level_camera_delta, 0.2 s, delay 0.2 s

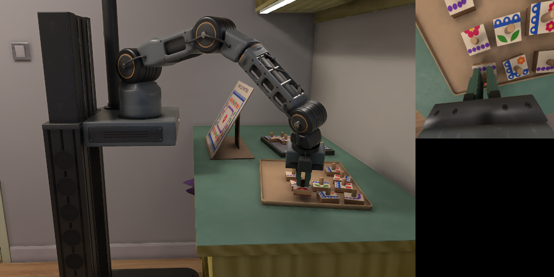R 259 344 923, 8 95 30, 97 0 -24, 11. Base. Camera 406, 0 24 97, 100 0 0

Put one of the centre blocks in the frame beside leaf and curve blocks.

R514458557500518500489 B500500500
